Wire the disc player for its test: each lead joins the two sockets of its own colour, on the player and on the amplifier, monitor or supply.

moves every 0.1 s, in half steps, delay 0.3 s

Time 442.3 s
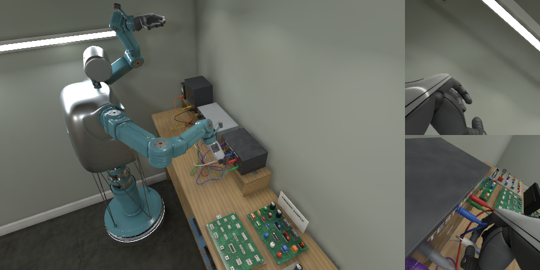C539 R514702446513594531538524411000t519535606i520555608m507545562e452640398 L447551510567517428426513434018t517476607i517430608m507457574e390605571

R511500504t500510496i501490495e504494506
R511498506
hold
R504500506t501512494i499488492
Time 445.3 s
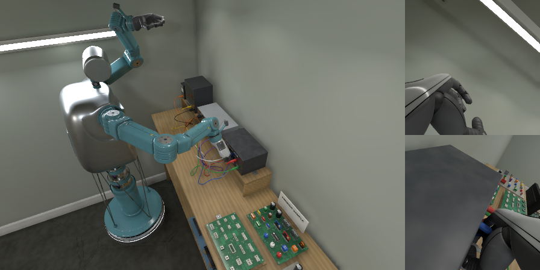C539 R520702448513594531538524410000t516536605i519556608m507545562e456640404 L446551510567517428426513435018t517476607i517430608m507457574e390605571

R501502504t500491503i498509500m500500506
R497502501t500494501i499507500m500500505
R491500495t500498500i499504500
R482500490
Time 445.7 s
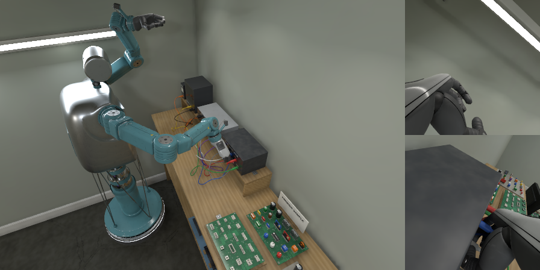C539 R520702449514594531537524410002t518534606i518560608m507543569e456640404 L447551510567517428426513434018t517476607i517430608m507457574e390605571

R467500485
R456500481i500499500
R451498478i500498500
R449494477
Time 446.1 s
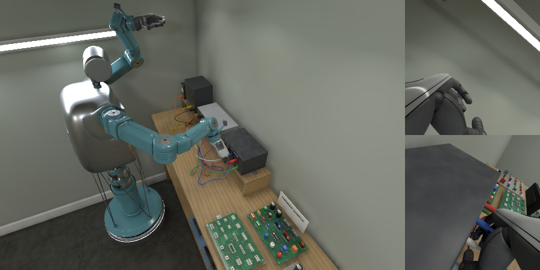C539 R518702448513594531538524410011t518529607i517567608m507543574e455640402 L447551510567517428426513435018t517476607i517430608m507457574e390605571

R450480479i500498500
R452464480t499497500i499503500
R458442482t499491500i499509500
R461426483t500497500i500503500
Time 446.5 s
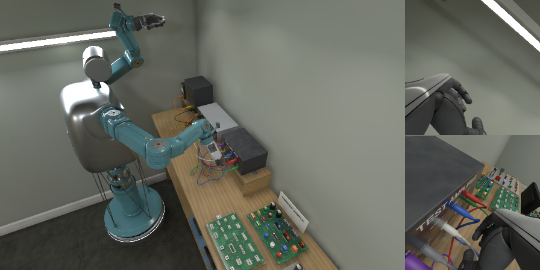C539 R508701444514594531538524410011t518529607i517566608m507543574e449639395 L447551510567517428426513435018t517476607i517430608m507457574e390605571

R468418488t499494500i499505500
R476420490t499492501i499508501
R485436493t498491501
R491456495
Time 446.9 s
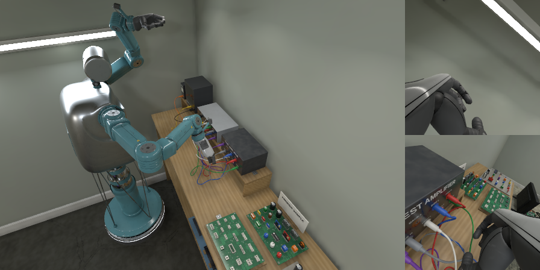C539 R499690440514594531538524410019t517523607i517571608m507543574e442637388 L447551510567517428426513435018t517476607i517430608m507457574e390605571

R497478497
hold
hold
hold
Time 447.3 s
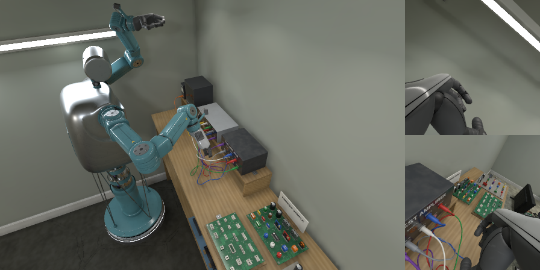C539 R495676439514594531538524410031t516515608i516579609m507543574e440635386 L447551510567517428426513435018t517476607i517430608m507457574e390605571

hold
hold
hold
hold
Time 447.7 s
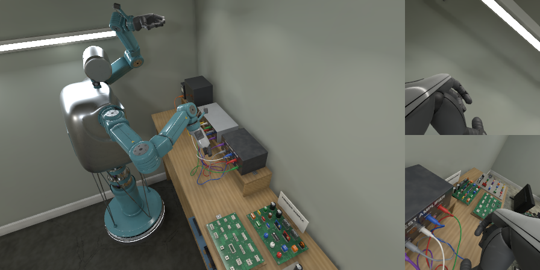C539 R495676438513594531538524410031t515515608i516579609m507543574e440635386 L447551510567517428426513435018t517476607i517430608m507457574e390605571

hold
hold
hold
hold
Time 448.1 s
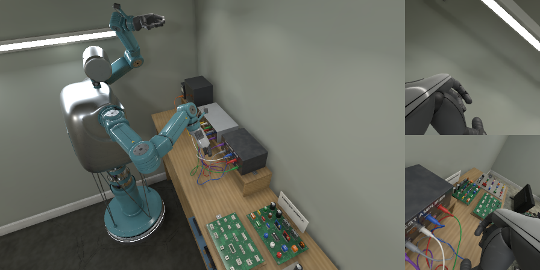C539 R495676438513594531538524410031t515515608i516579609m507543574e440635386 L447551510567517428426513435018t517476607i517430608m507457574e390605571

done
